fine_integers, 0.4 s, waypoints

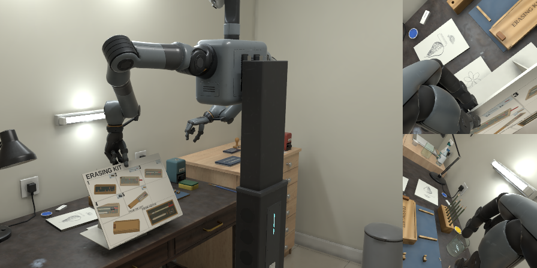R 458 -215 286, 18 32 -93, 42 83 37, 17, tips 17 23 123, 26 70 125, 6 44 75, -13 41 66. L 309 344 283, -59 0 -80, -80 0 59, 0, tips 16 -38 123, 24 -51 125, 6 -52 124, -14 -42 57. Base. Camera -901 1301 696, 64 -75 -19, -76 -65 0
45842,-21485,28618,6906,29124,5497,1674,1660,2336,12345,2556,6955,12530,560,4366,7453,-1315,4066,6648,30865,34416,28272,18618,-18534,-6137,0,1646,-3828,12279,2386,-5147,12480,560,-5180,12358,-1351,-4236,5655,0,0,0

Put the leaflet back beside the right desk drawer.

45854,-21520,28599,6906,29124,5503,1682,1720,2386,12416,2581,7036,12533,560,4368,7465,-1325,4065,6659,31062,19060,27949,18608,-18454,-6154,0,2266,-7297,10357,2189,-2974,11376,560,-3663,11420,-1328,-4157,5700,5,-18,2
